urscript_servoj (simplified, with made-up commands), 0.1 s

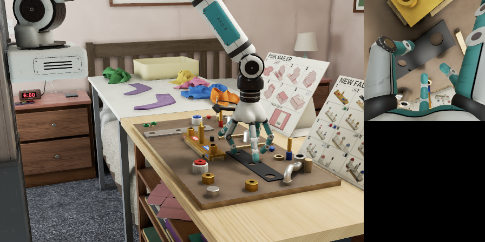R joints 23 60 85 4 36 -25, 607 -215 49, 1 4 -100, 100 -2 0, 70, tips 0 -43 146, 113 -37 129, 25 35 147, -25 35 146, -113 -37 129. Torso joints 836. Base. Camera 5 -1262 457, 34 90 -26, 93 -36 -2
servoj([0.3946, 1.0455, 1.4868, 0.0755, 0.6207, -0.4381])
rq_move(141)
set_thumb([0.000, -0.043, 0.146])
set_index([0.113, -0.037, 0.129])
set_middle([0.025, 0.035, 0.147])
set_ring([-0.025, 0.035, 0.146])
set_little([-0.113, -0.037, 0.129])
set_torso([0.836])
set_base([0.000, 0.000, 0.0000])

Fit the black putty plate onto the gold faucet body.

servoj([0.4141, 1.0433, 1.4751, 0.0528, 0.6351, -0.4377])
rq_move(140)
set_thumb([0.000, -0.044, 0.146])
set_index([0.112, -0.036, 0.130])
set_middle([0.025, 0.035, 0.146])
set_ring([-0.026, 0.035, 0.146])
set_little([-0.112, -0.036, 0.130])
set_base([0.000, 0.000, 0.0001])
